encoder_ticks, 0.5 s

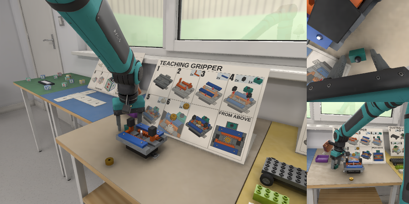R joints -2 4 121 7 45 -30, 662 41 23, 17 9 -98, -47 88 0, 66. Camera 78 -177 351, 92 19 -35, 20 -98 -1
2024,2094,3428,2124,2557,1706,66

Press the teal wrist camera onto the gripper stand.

2024,2095,3429,2124,2555,1706,30
